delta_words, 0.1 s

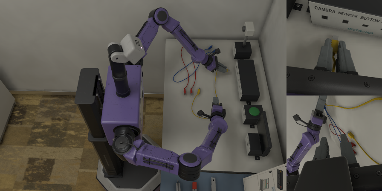R 315 1350 858, 12 34 93, -5 94 -34, 26. L 418 1416 1136, 82 57 -6, -6 -1 -100, 14. Base. Camera 2224, -5 83 56, 100 6 0

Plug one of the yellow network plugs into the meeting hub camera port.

R right 0 L right 14 down 5 away 4 ccw 1 close 14 B500500500
